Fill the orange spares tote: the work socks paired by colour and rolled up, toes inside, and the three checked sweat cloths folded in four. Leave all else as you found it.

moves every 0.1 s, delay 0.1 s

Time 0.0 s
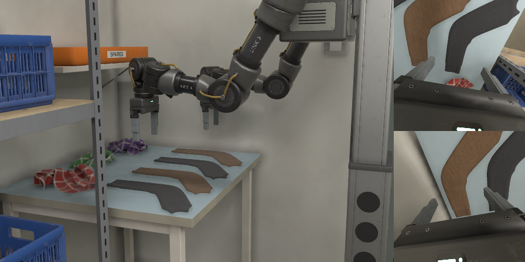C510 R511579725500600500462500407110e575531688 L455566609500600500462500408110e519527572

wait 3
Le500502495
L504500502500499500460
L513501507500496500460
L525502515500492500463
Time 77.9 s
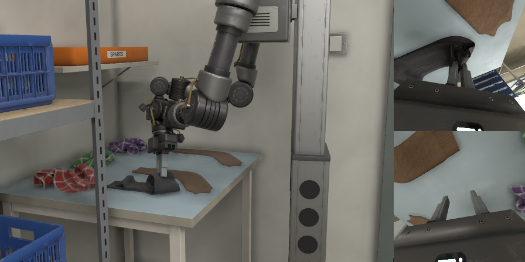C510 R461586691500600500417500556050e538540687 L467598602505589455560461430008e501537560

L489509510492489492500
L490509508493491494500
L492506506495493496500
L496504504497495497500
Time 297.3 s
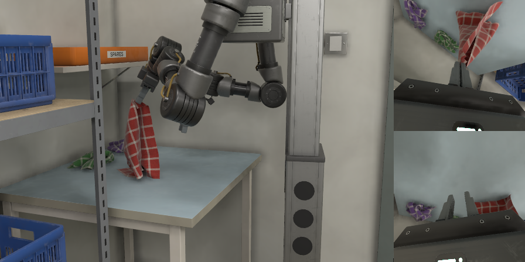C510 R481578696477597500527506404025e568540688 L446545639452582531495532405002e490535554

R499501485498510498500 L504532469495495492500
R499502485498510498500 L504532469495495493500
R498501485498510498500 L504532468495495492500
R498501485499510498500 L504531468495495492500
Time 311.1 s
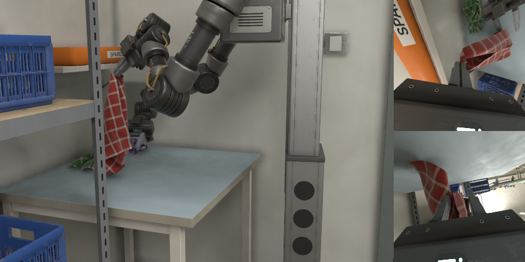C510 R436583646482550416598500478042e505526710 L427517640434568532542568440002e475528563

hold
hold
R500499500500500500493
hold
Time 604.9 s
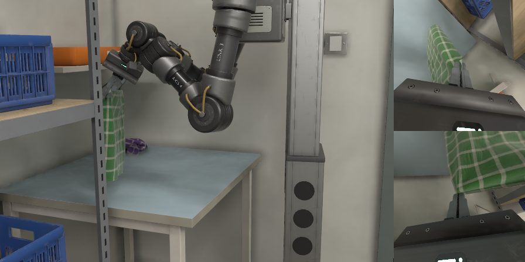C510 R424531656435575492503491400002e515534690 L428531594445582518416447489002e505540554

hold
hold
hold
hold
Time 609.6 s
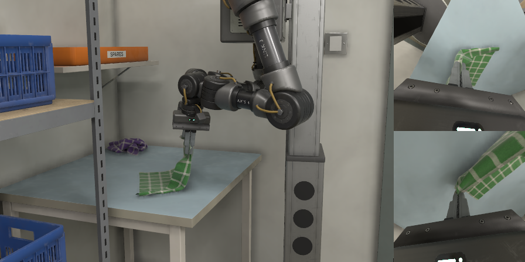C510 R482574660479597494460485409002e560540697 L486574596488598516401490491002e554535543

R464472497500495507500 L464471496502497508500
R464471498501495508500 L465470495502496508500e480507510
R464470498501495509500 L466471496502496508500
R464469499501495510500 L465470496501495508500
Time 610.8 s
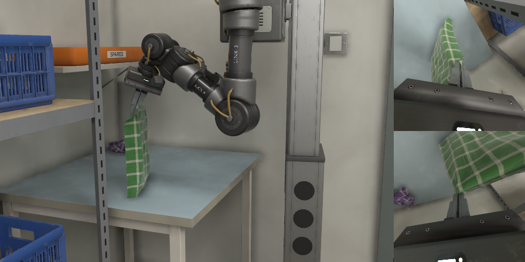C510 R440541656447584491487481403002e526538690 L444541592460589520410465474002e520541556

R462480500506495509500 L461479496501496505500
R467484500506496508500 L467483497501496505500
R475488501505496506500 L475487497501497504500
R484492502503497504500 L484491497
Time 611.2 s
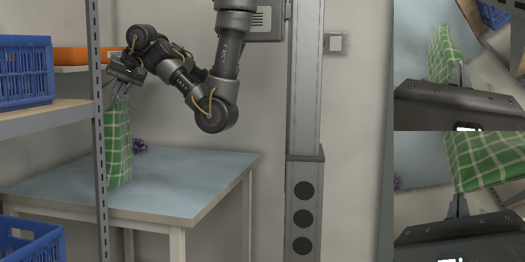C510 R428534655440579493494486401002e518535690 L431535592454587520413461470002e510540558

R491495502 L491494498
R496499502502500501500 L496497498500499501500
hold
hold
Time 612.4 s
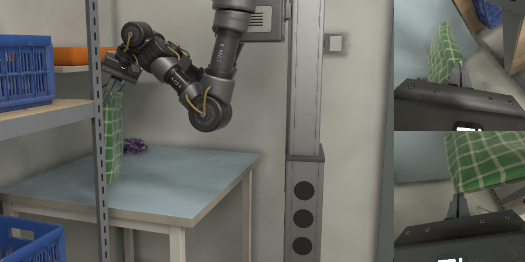C510 R424532655438578492497488401002e515534690 L428533591452586519414459469002e505540559

hold
hold
hold
hold
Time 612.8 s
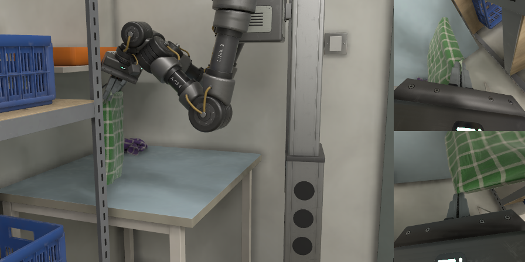C510 R424532655438578492497488401002e515534690 L428533591452586519414459469002e505540559

hold
hold
hold
hold
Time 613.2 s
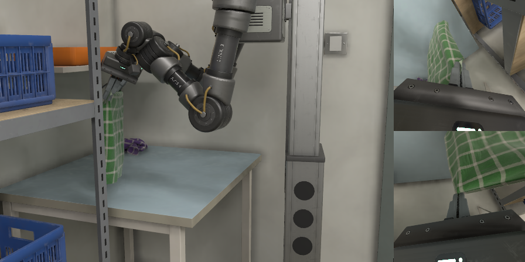C510 R424532655438578492497488401002e515534690 L428533591452586519414459469002e505540559

hold
hold
hold
hold
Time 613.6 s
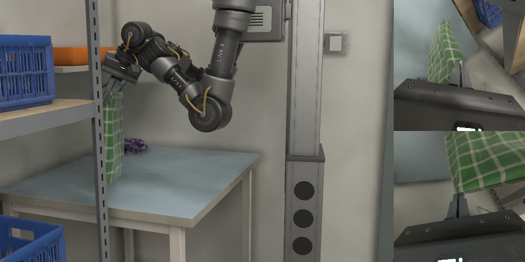C510 R424532655438578492497488401002e515534690 L428533591452586519414459469002e505540559

hold
hold
hold
hold
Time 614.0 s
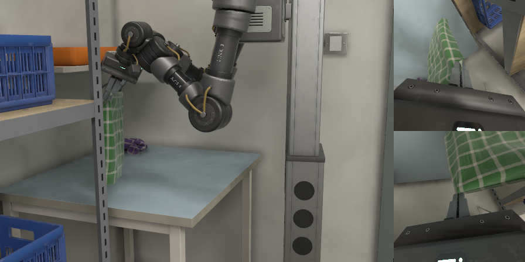C510 R424532655438578492497488401002e515534690 L428533591452586519414459469002e505540559

hold
hold
hold
hold
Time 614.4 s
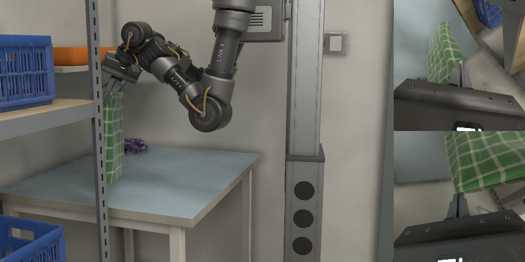C510 R424532655438578492497488401002e515534690 L428533591452586519414459469002e505540559

hold
hold
hold
hold
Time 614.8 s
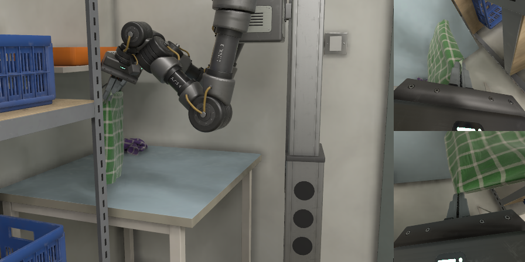C510 R424532655438578492497488401002e515534690 L428533591452586519414459469002e505540559

hold
hold
hold
R500502504 L501505499499501499500
R501503504 L502510500498501498500
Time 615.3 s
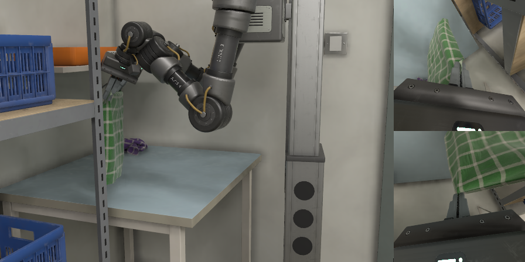C510 R424532655438578492497488401002e515534690 L428533591452586519414459469002e505540559

R502505506501501499500 L503516503497502497500
R504506509501501498500 L505517506497502497500
R508507515501502497500 L508515511498503497500
R511508519 L512510516500503498500
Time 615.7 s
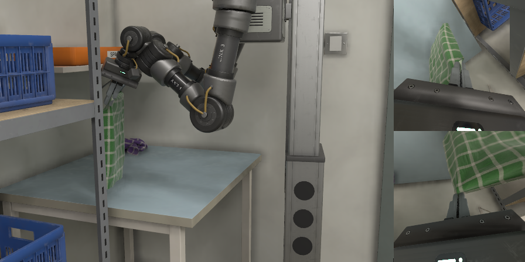C510 R425534656438578493497488401002e516534690 L429538593455588517412461472002e507540558

R513509522501502498500 L514508519501503498500
R515509522501502498500 L515507519501503498500
R516511519501503497500 L516508516501502497500
R516514516500504496500 L517510513501502497500
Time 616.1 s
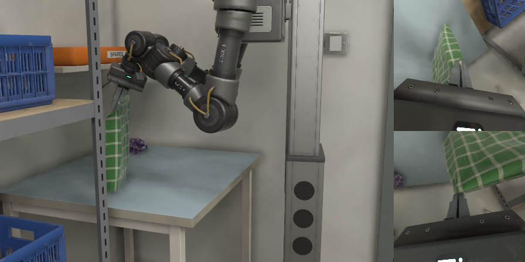C510 R430537664441580494494489401002e523537691 L434541600459589519410463476002e510540559

R517516513499504495500 L518512510500502497500
R517517511499504495500 L518512508500503497500
R515514508499503496500 L516511506500502497500
R512511507500503497500 L512509504500502497500
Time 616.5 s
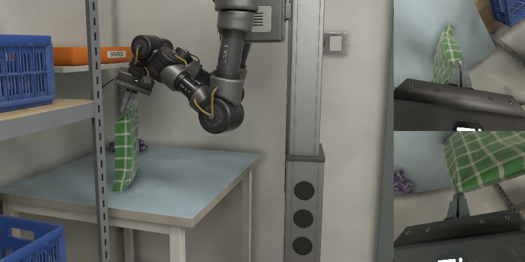C510 R436543668445584496489487401002e529539691 L440545604463590521408467478002e515541559

R508508505500502498500 L508506503
R504505504 L505504501
R502503503
hold
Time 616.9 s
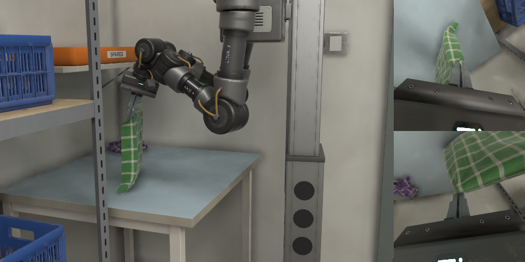C510 R439545669447585496486487402002e531539691 L443547606465591521407469480002e516541559

L501500499
hold
hold
hold
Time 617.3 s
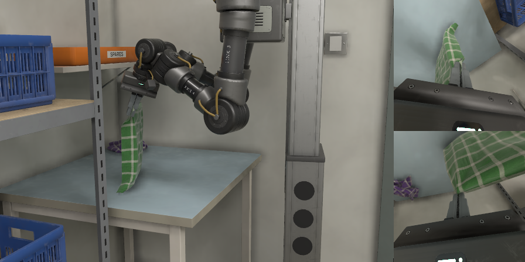C510 R439545669447585496486487402002e532539691 L443547606465591521407469480002e516541559

hold
hold
hold
hold
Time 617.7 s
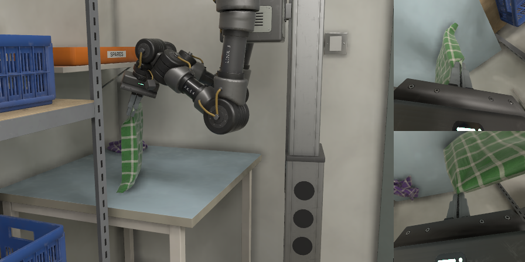C510 R439545669447585496486487402002e532539691 L443547606465591521407469480002e516541559

hold
Le505500507
Le510500515
Le512500520
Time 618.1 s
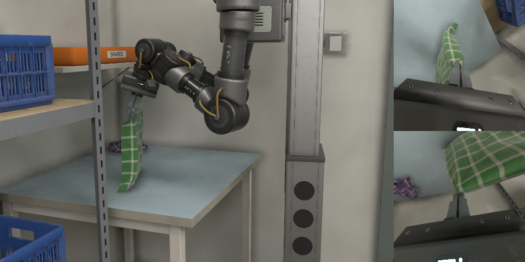C510 R439545669447585496486487402002e532539691 L443547606465591521407469480002e518541562

R503503502500501499500 L504503499499500499500
R507507502500502498500 L508506499499500498500
R514512502499503496500 L514511499498500497500e507500490
R520517503499504495500 L520514500498500496500e510500488
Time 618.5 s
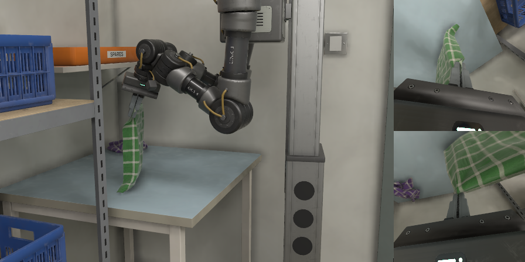C510 R441547669449586496484486402002e533540692 L446549606467592520407471480002e521541563

R523520503499504494500 L524516500497500495500
R524520503499505494500 L525517501497500495500
R524520503498505493500 L524518501497500495500
R524521503498505493500 L524519501497501494500
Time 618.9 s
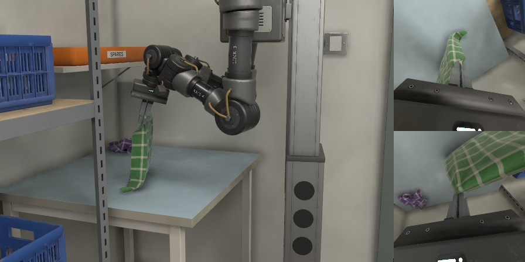C510 R450554670456589496477485404002e541540693 L454556606472595516405475481002e525541558

R524521502498505492500 L524519500498501494500
R524521502499505492500 L524519500498500495500
R524521502499505492500 L525519500498500495500
R524521502499504492500 L524519501498500495500
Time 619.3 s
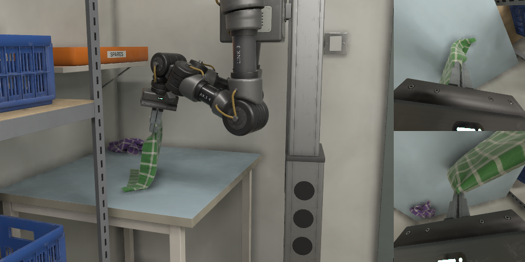C510 R459562670464593497470485406002e547541693 L463563607479597513403481482002e530541555

R521518502499504493500 L521517500498500495500
R517515502499503494500 L517514500
R511510501500502496500 L512510500499500498500
R507506500 L508507500
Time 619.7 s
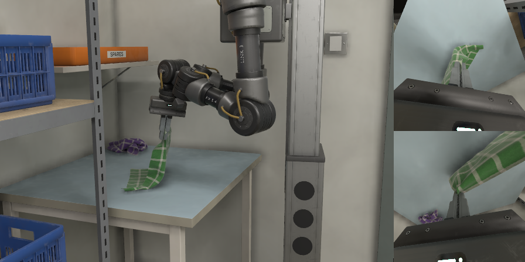C510 R466568671472596496465486407002e552541692 L470568607483598511403485482002e533541552

R503503500500501499500
L502502500500501499500
hold
R500500501
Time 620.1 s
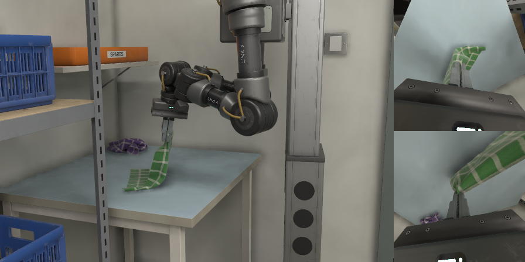C510 R467569671473596496464486408002e553541692 L471569607484598511402486483002e534541552

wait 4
L500499500500500500509
hold
hold
hold
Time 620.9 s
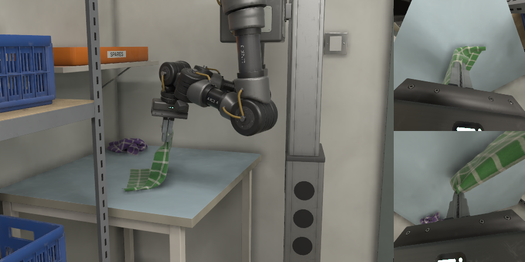C510 R467569671473596496464486408002e553541692 L471569607484598511402486483002e534541552

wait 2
L501500498
L501500496500501500500
L500500495500502500500
L500500495499503500500
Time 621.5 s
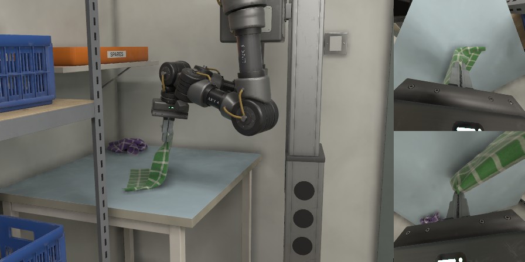C510 R467569671473596496464486408002e553541692 L471569606484598511402486484002e535541552

L500500495
L501500495499502501500
hold
L500500498500501500500
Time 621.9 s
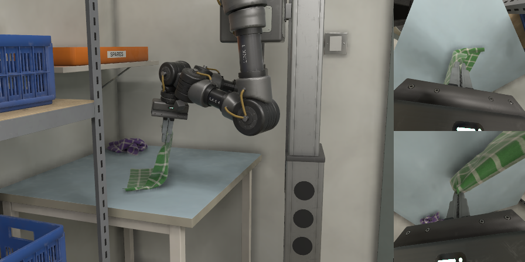C510 R467569671473596496464486408002e553541692 L471569604484598511402485487002e536540551

hold
L500500499
hold
hold
hold
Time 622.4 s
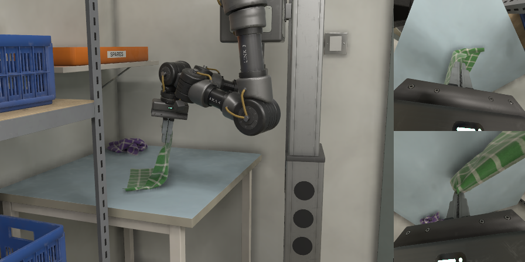C510 R467569671473596496464486408002e553541692 L471569604484598511402486487002e536540552

hold
hold
L500500500500500500504
hold
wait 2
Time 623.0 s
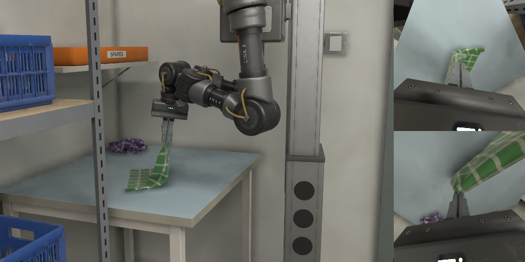C510 R467569671473596496464486408002e553541692 L471569604484598511402486487002e536540552

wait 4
R494494499501499502500 L494494498501501502500
R487486497501498504500 L487487496501501504500
R477477494501496507500 L478478494502501507500
R471471492501495508500 L471474492503500508500
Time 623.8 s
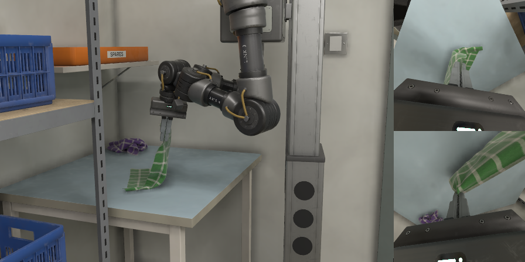C510 R464565670469595496466486407002e549541692 L468566603481597512402483488002e534541552

R466467491502494510500 L467470491503500509500
R465466491502494511500 L465470490502499509500
R465467490502493511500 L465470489500498509500
R464467490502493511500 L466472489499497509500
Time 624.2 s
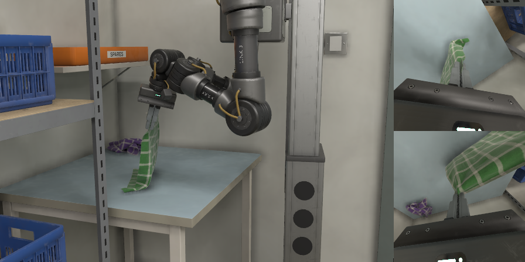C510 R451553666458590495476484404002e537540692 L455555600470594515405472487002e527541555

R464468490503493511500 L465472488499497509500
R463469490504493511500 L464472488499497508500
R463471490505493511500 L463474489500497506500
R463474490505494510500 L463476490500497505500
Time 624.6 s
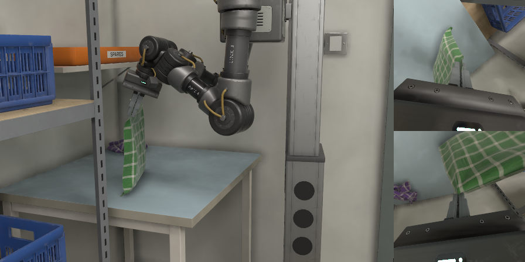C510 R437541662446584494487485402002e525537691 L441544596459590513409462484002e514541556

R469479493504495508500 L468481491500498503500
R476484494503496505500 L476485493500498503500
R485489496502497504500 L485491495
R492493498 L491495496
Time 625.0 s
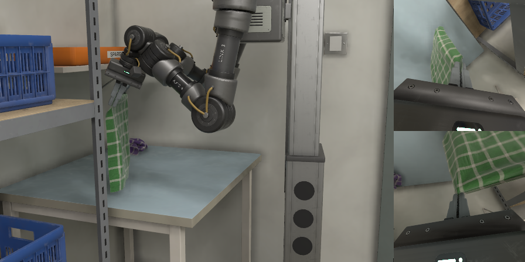C510 R426534659439579494495489401002e516535691 L430537593455589512411458481002e506540559

R497496500
L499499499
R499500501501500500500
hold
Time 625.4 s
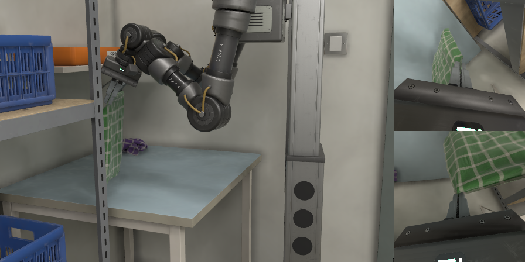C510 R425532658438578494496489401002e516534691 L428536592455588512412457481002e505539559

hold
hold
hold
hold
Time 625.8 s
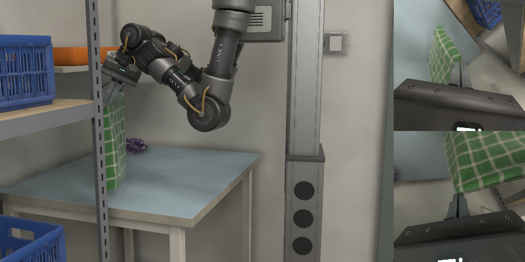C510 R425533658438578494496490401002e515534691 L428536592455588512412457481002e504539559

hold
hold
hold
hold
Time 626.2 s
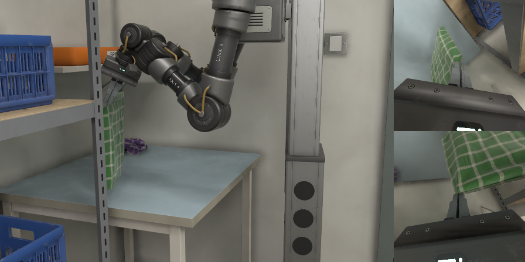C510 R425533658438578494496490401002e515534691 L428536592455588512412457481002e504539559

hold
hold
hold
hold
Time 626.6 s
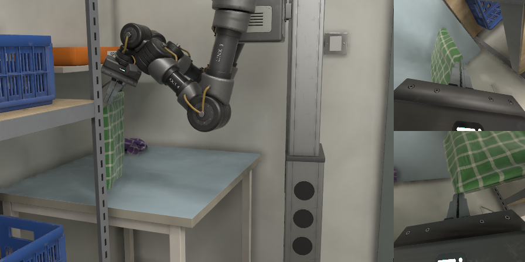C510 R425533658438578494496490401002e515534691 L428536592455588512412457481002e504539559

hold
hold
hold
hold
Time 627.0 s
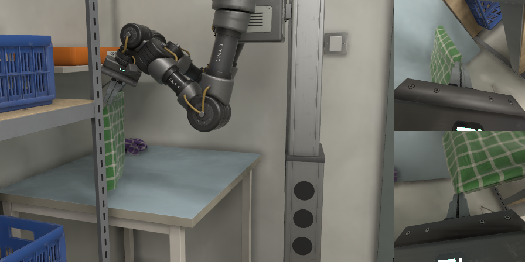C510 R425533658438578494496490401002e515534691 L428536592455588512412457481002e504539559

hold
hold
hold
hold
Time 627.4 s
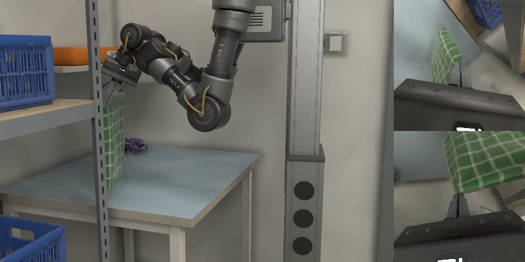C510 R425533658438578494496490401002e515534691 L428536592455588512412457481002e504539559

R504502504500501499500 L505503502
R509505508 L509505506501500499500
R515509512499502497500 L516508510501500498500
R519511514499502496500 L520510512501500497500
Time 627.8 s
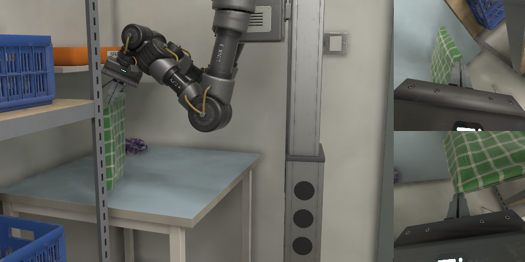C510 R427534660438579495495489401002e519535691 L430537594455589513411458481002e507540559

R521514513498503495500 L523514511501501496500
R522515510498503495500 L524516508501501495500
R523516508498504494500 L525517506500501494500
R523517506499504494500 L524517505500501495500
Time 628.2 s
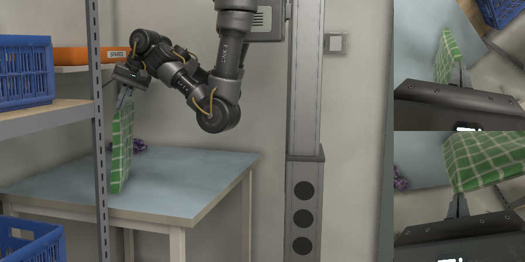C510 R435539664443582494491487401002e527538690 L439542598460591514409463481002e514541559

R523518506498504494500 L524518504500502495500
R524519505498504494500 L524518504500502495500
R524519504498504493500 L525518503500501494500
R523518503499504493500 L524518501499501494500
